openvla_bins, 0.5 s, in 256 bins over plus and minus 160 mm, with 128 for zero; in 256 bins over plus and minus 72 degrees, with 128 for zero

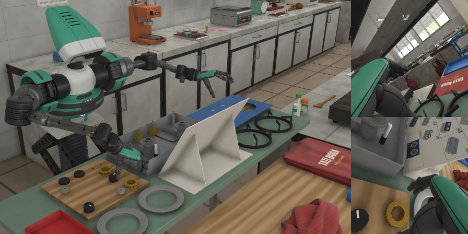R -171 214 1523, 0 92 40, 88 -19 45, 86, tips 15 -4 124, 24 97 125, 6 98 125, -10 40 66, -22 39 59. L 228 -140 1954, 69 72 11, -68 58 45, 96, tips 15 12 123, 21 -106 124, 4 -106 125, -13 -107 122, -28 -104 102. Base. Camera 872, 0 -92 -40

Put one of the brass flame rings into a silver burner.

128 150 137 129 127 127 179 128 135 128 128 123 128 128 123 128 128 128 128 128 128 128 128 128 128 128 128 128 255 128 128 128 128 128 128 128 128 128 128 128 128 128 128 128 128 128 128
